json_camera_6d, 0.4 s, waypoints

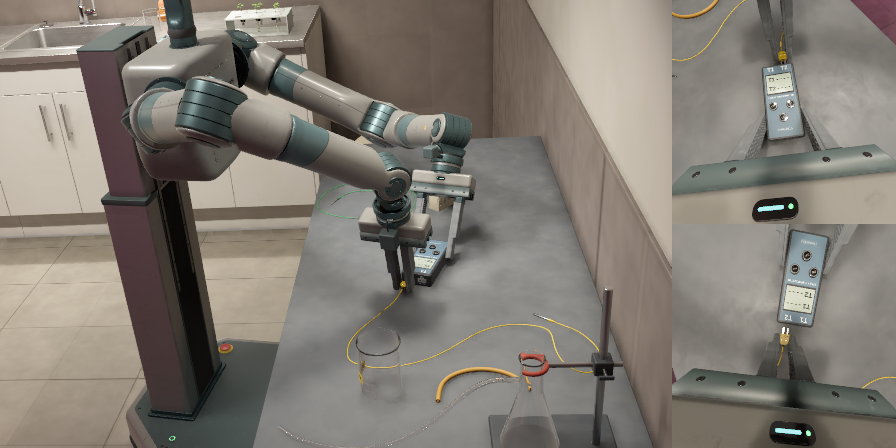R 134 116 1588, 16 78 61, 91 12 -39, 16. L 204 57 1696, -17 98 -7, -91 -12 40, 64. Base. Camera 868, -9 -88 -46
{"right": {"position": [0.134, 0.116, 1.588], "rotation": [0.374, -0.621, 0.689, 0.913, 0.116, -0.392], "gripper": 0.016}, "left": {"position": [0.204, 0.057, 1.696], "rotation": [-0.389, -0.133, -0.912, -0.906, -0.123, 0.404], "gripper": 0.064}, "base": [0.000, 0.000, 0.000]}

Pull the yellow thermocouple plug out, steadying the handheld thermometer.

{"right": {"position": [0.131, 0.120, 1.583], "rotation": [0.373, -0.624, 0.686, 0.913, 0.115, -0.391], "gripper": 0.008}, "left": {"position": [0.205, 0.058, 1.698], "rotation": [-0.386, -0.131, -0.913, -0.907, -0.124, 0.401], "gripper": 0.053}, "base": [0.000, 0.000, 0.000]}
